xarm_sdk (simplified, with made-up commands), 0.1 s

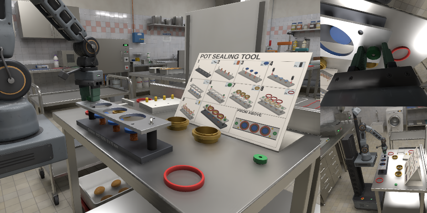R 325 56 105, -1 0 -100, -42 91 0, 39. Base. Camera 24 -754 273, 60 76 -24, 78 -62 -1
arm.set_servo_cartesian([324.9, 55.8, 104.9, 179.9, -0.5, -155.4])
arm.set_gripper_position(349)
base.move(0.0, 0.0, 0.0)

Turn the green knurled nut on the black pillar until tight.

arm.set_servo_cartesian([325.0, 55.7, 104.9, 179.9, -0.5, -149.1])
